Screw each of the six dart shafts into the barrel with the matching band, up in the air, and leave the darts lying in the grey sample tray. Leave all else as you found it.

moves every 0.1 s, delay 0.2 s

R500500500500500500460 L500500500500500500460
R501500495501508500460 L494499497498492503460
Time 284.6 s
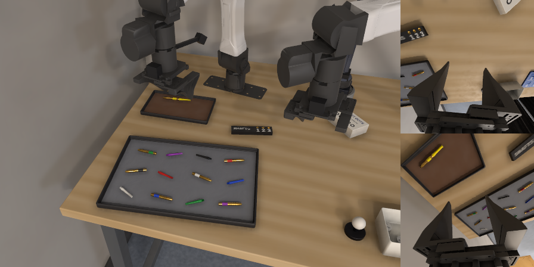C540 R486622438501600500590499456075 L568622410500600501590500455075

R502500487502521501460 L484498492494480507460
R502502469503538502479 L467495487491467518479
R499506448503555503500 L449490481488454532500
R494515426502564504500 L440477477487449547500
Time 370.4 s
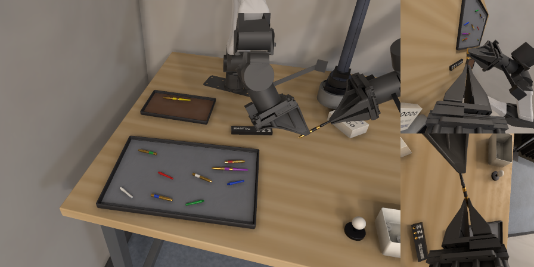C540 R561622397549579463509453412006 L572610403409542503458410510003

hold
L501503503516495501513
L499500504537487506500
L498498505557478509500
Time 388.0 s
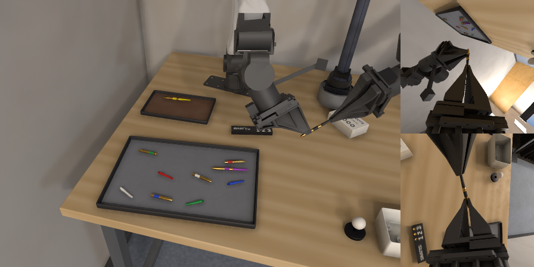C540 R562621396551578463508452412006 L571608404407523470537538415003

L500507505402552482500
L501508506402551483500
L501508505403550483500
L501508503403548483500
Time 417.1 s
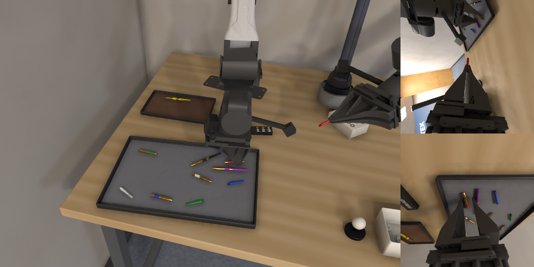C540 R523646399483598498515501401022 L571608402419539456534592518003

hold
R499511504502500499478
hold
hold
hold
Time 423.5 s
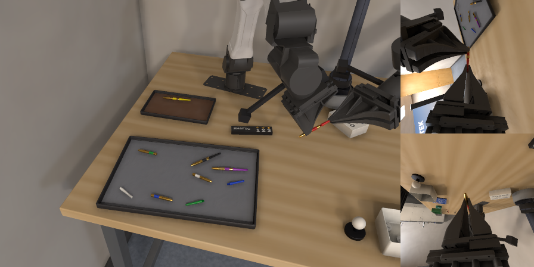C540 R561619394559581500474520594006 L571608401419539455534592519003

L499499503420538477500
L499500503415541476500
L500500504412543476500
L500502504410545476500
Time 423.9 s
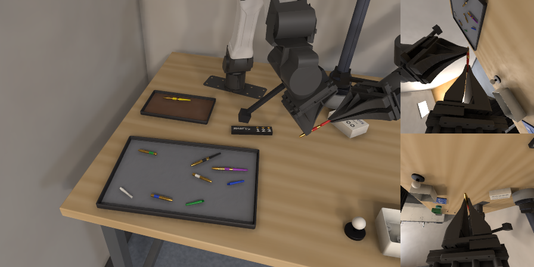C540 R561619394559580500474520594006 L571608402415530457545584471003

L501505504409547476500
L501508503408548476500
L502511503408548477500
L503513503408548477500
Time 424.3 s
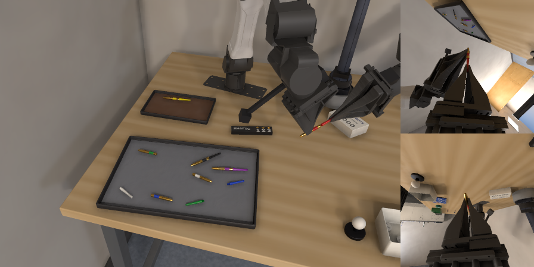C540 R562619394560580500474520594006 L571607402407522470536534413003

L503514503408547478500
L503514502408546479500
L504515501409545480500
R509488500 L504515501409544480500
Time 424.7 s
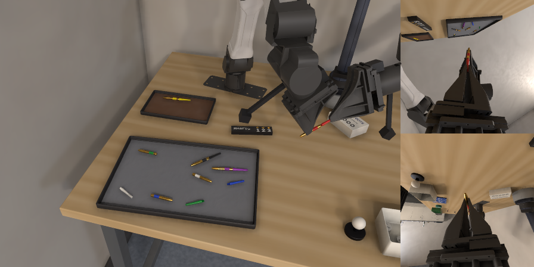C540 R562619394560580500474520594006 L571608403403522489501462408003

L505515499409542480500
R508488501498498496500 L506514498412539480500
R502491499498499500500 L506513496428530483500
R496494498497500504500 L506512496447520486500
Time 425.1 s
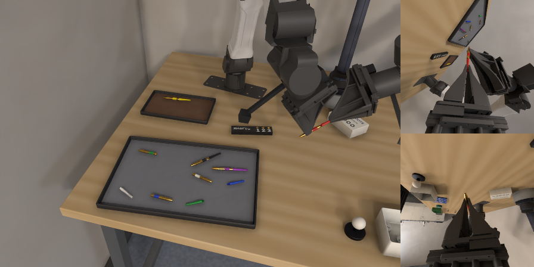C540 R561619394560580499474520594006 L571608403405532502469413461003

R494494498497500505500 L505511496
hold
L504509497489503494500
hold
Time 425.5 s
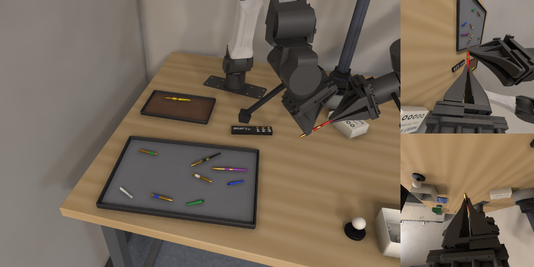C540 R561619394560580499474520594006 L571609402410543502458411519003

R494493497497500504500
L504508497498499496500
hold
hold
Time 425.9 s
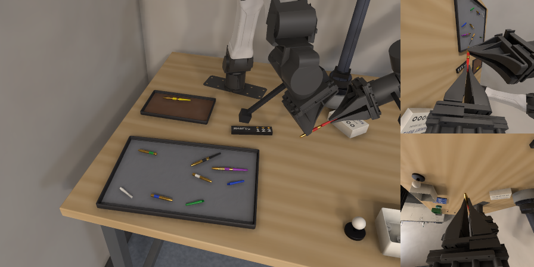C540 R561619394559581499473520594006 L571609402410544501458414528003

R499492499498500501500 L500504501522492501513
R503491500498499498500 L498501504544485506500
R504490500 L497499505566476510500
L496496506581469514500
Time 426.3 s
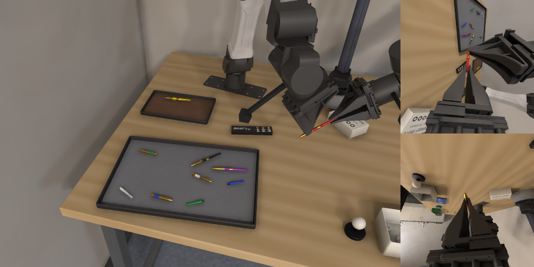C540 R561619394558581499473520594006 L571609402410544501458414528005

L495492505589463517500
L495492505594460518500
L496492504596457519500
L496492502598455519500
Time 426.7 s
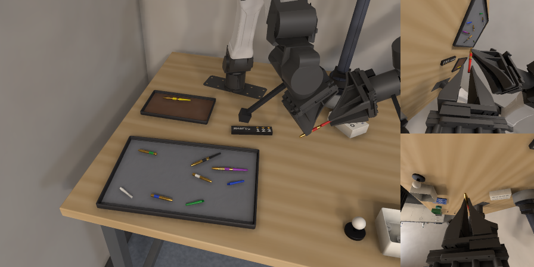C540 R561619394558581499473520594006 L572610403407537503463410475016

L497493500599453520500
L497494498600451521500
L498497497599449522500
L499500495599448522500
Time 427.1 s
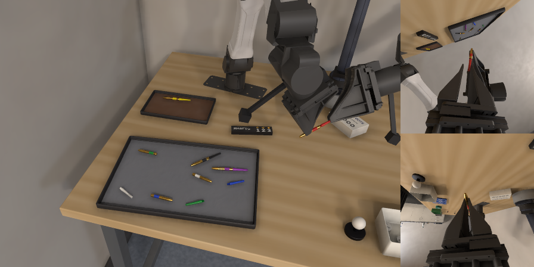C540 R561619394558581499473520594006 L571609404403524491499461408016

L499501494598448523500
L500501492597448525500
L501503492596449525500
L502506491595451525500
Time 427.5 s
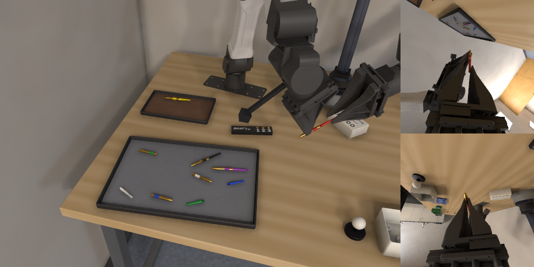C540 R561619394558581499473520594006 L571608404407523471536539415016

L503507491594452525500
L504508492591455525500
L504508494574465519500
L503508497554476513484
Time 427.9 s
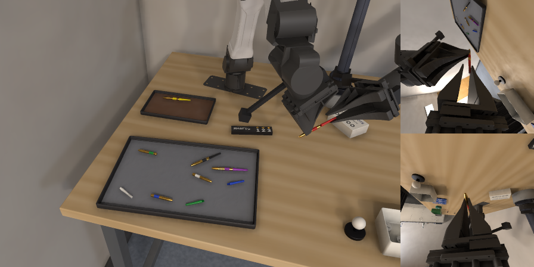C540 R561619394558581500473520594006 L570607403415532459542589482016

hold
L502507498517493503500
L500501498491503497500
L499499498465513491500
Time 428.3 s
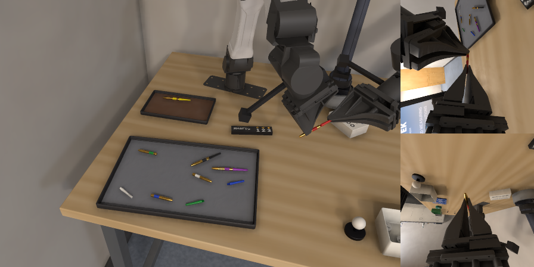C540 R561619394558581499473520594006 L571608402419541458528590534004

L498498499442524485500
L498497501426532481500
L498497502415538478500
L498497502409542477500
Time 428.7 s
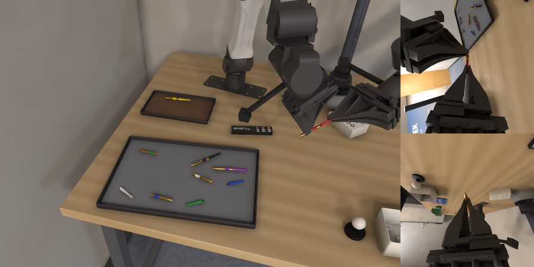C540 R561619394558581500473520594006 L571608402418538458535592516004

L498497503406544478500
L498497503404547478500
L498498504402549479500
L498499504401551480500
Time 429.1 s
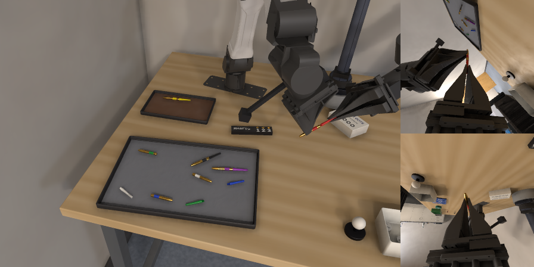C540 R561619394559581500473520594006 L571608403411527463545570444004

L499502505401552480500
L500505505402553480500
L500507506402553481500
L500507506402552482500
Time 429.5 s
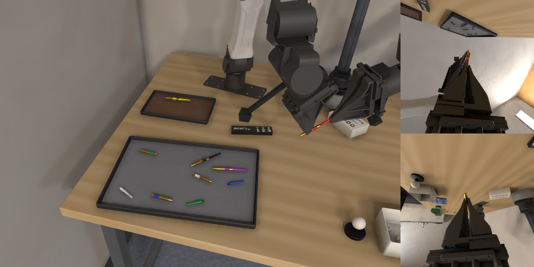C540 R561619394559581500473519594006 L571608403405522480521500402004

L501508505403551483500
L501508505403550483500
L502509503403548483500
L502509502406544483500
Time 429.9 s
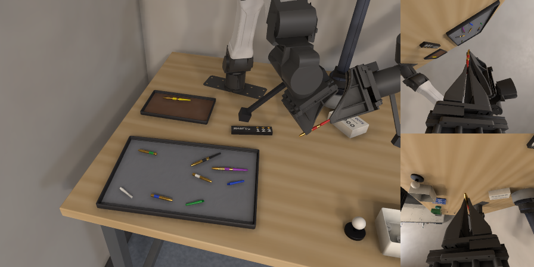C540 R561619394559581500473519594006 L571609403404527496486437424004

L503508501424535485500
L503507500445525488500
hold
L503507500480509493500
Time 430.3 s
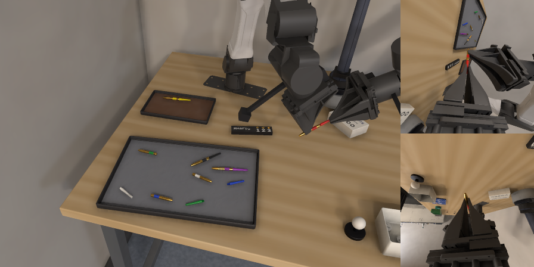C540 R561619395558581500473519594006 L571609402408540502460408503004

hold
hold
L501504504519495501512
L499502507543487505500
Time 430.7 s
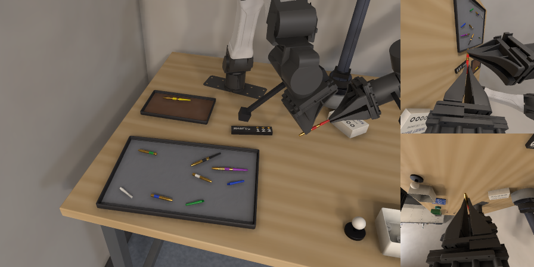C540 R561619395558581501473519595006 L571609402410543502459413526004

L498500507565477509500
L497497507580469513500
L496493506589463515500
L496492505594460517500
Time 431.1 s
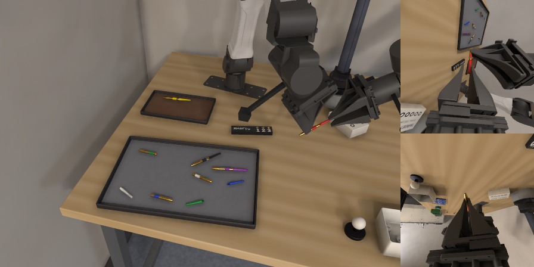C540 R561619395558581501473519595006 L572610402410543503458410509016

L496491504597457518500
L496491502598455519500
L496490501599453521500
L496491499599451522500
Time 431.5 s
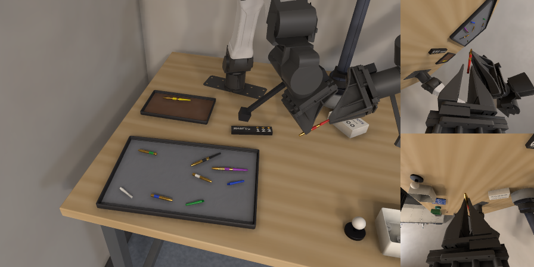C540 R561619395558581501473519595006 L571609404404529499479431431016

L498494498599449522500
L499499496599448522500
L500500495598448523500
L500501494597449524500
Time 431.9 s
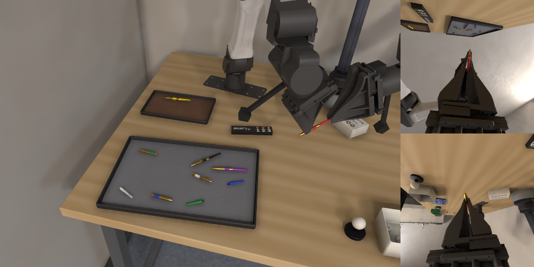C540 R561619395558581501473519595006 L571608404404523485513490401016

L501503493596450525500
L502505493595451525500
L503507492595453525500
L504508493591456524500
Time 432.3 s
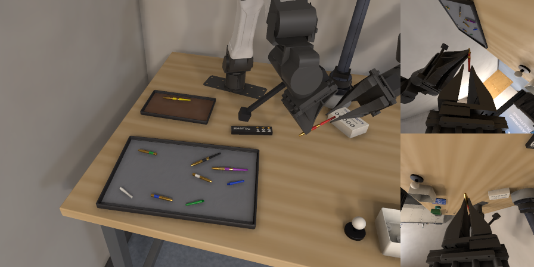C540 R561619395558581501473519595006 L570607403411526464543570444016

L504508496574465519500
L504508499555476512484
L503508500535485507500
L502506500517493503500
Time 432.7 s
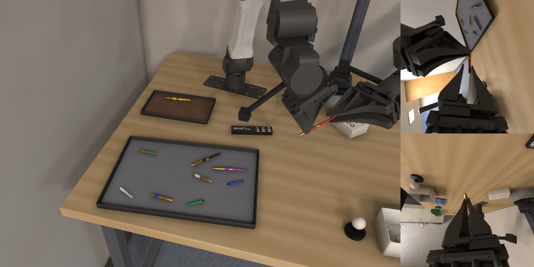C540 R561619395558581501473519595006 L570607403417537458533593518016

L500500500490504497500
L498497499464514491500
L498497501442525485500
L498496503426533481500
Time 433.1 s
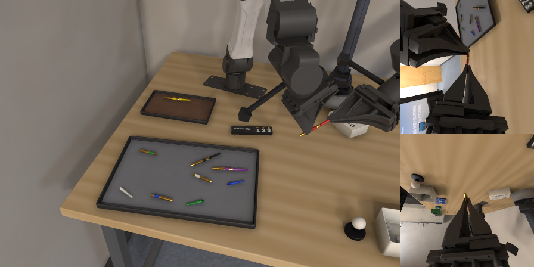C540 R561619394558581500473519594006 L571608402419542459527589537003

L498496503415539479500
L498496504409543478500
L499497504406545478500
L499498505403548478500
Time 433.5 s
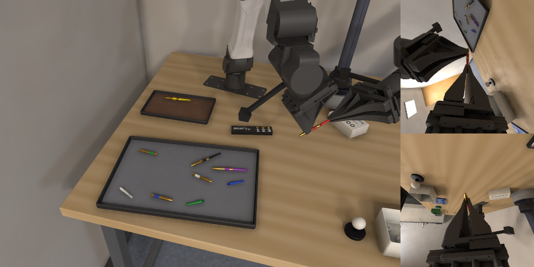C540 R561619394559581500473519594006 L571608403415532458543588481003

L499499506402549479500
L499500506401551480500
L500504506401552480500
L501508506401553480500
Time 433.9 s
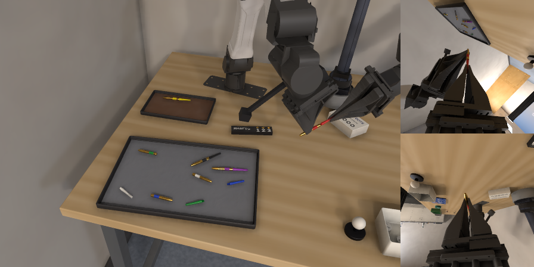C540 R561619395559581500473519594006 L571607403408523468539548421003

L501509506402553481500
L501509506402552482500
L501510506403550483500
L501510505403549483500
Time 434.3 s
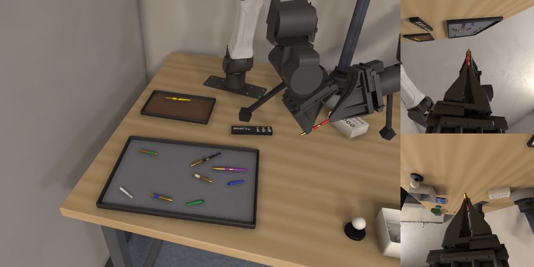C540 R561619395559581500473519594006 L571608403403523490500461408003

L502510503403547483500
L503510501406543483500
L503509500424534485500
L503508499445523488500
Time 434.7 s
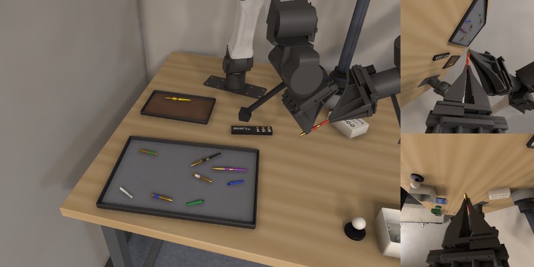C540 R561619395559581500473519594006 L571609403406533503467412467003

L503508499
hold
hold
L501504502516495500512
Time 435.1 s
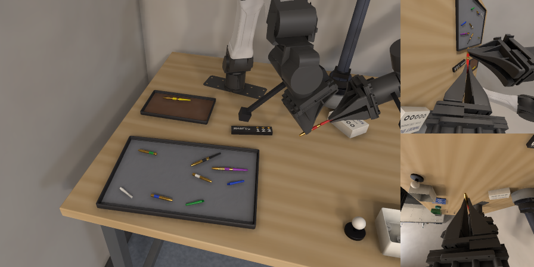C540 R561619395559581500473519594006 L571609403410543503459411521003

L499500504541486505500
L498498504563476509500
L496495505579469513500
L496493504588463515500
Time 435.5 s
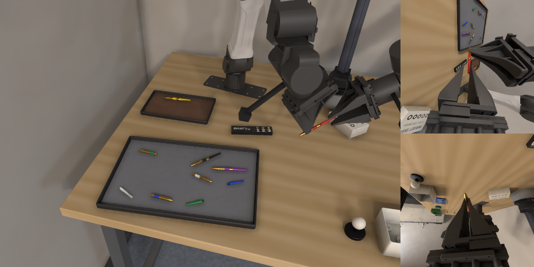C540 R561619395559581500473519594006 L572610403410543503458411515015

L496492504594460517500
L496491503597457518500
L496490502598455519500
L496490501599453521500
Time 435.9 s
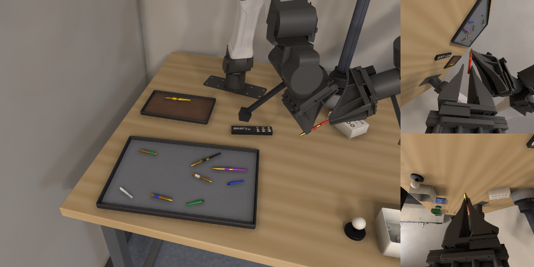C540 R561619395559581500473519594006 L571610403405532502472420447015

L496491499599451522500
L497494497599449522500
L499498496599448522500
L499500494598448523500
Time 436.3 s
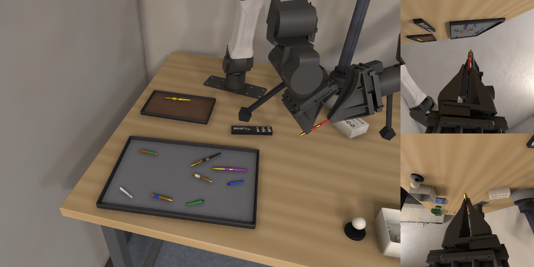C540 R561619395559581500473519594006 L571608404404523487508480402015

L500500493597449525500
L501502492596450525500
L502504492595451525500
L503507492595453525500
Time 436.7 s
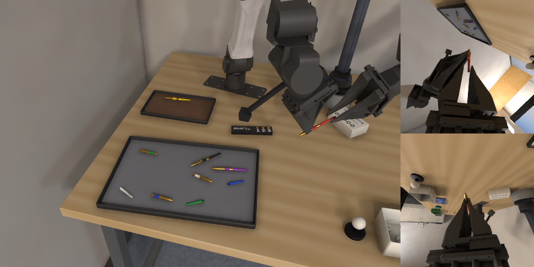C540 R561619395559581500473519594006 L571607403409524467541556428015

L504508492592456524500
L504508495575465519500
L503508498555476513485
hold
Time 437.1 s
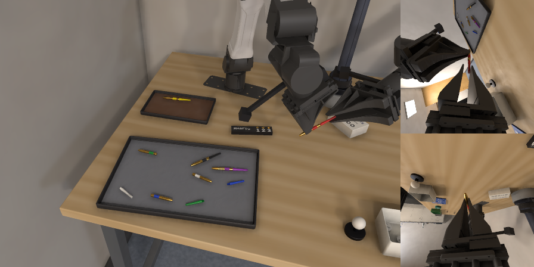C540 R561619395559581500473519594006 L570607403415533459540591491015

L502505499518492504500
L500502498491503497500
L499499498464513491500
L498498499442524485500
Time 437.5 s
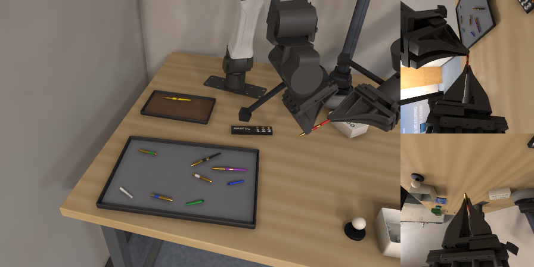C540 R561619394559581500473520594006 L571608403419541459527589536004

L498497501425532481500
L498497502415538479500
L498497503409542478500
L498497503406545478500
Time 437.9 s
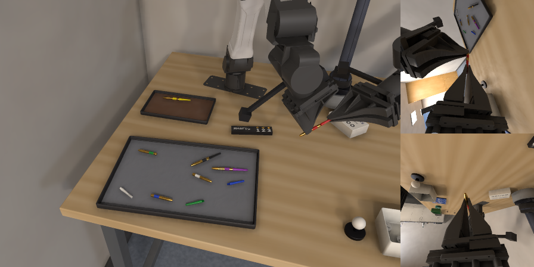C540 R561619394559581500473520594006 L571608403416535458539592499004

L498497504403547478500
L498498505402549479500
L498499505401551480500
L499503506401552480500
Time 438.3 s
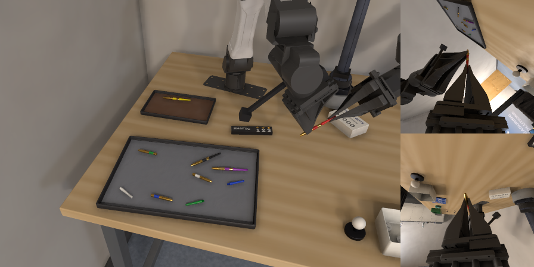C540 R561619394559581500473519594006 L571608403409525466542556428004

L500506506402553481500
L500507506402553482500
L500508506402552482500
L500508506403551483500
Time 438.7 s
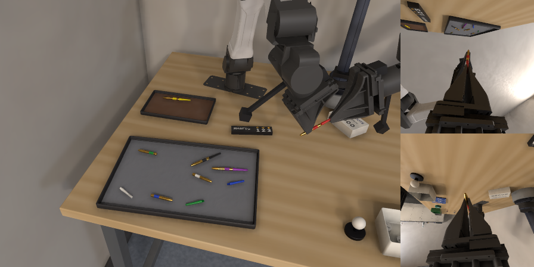C540 R562619395559581500473519594006 L571608403404522485511480403004

L501509505403550483500
L502509504403547483500
L502509502406544483500
L503508501424534485500
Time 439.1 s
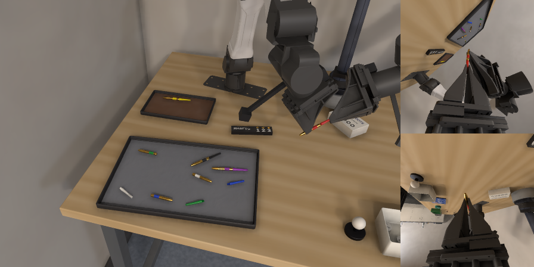C540 R561619395559581500473519594006 L571609403405530501474419448004

L503508500445524488500
hold
hold
hold
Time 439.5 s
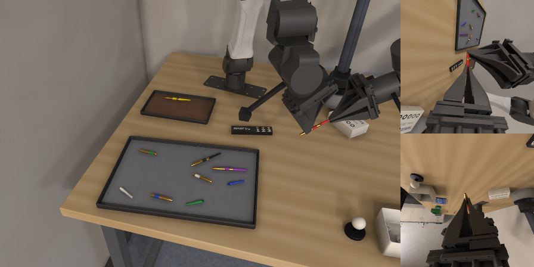C540 R561619395559581500473519594006 L571609402409541503460410515004

L500504503517496500512
L498502505541487505500
L498500506564478509500
L497497506579470512500
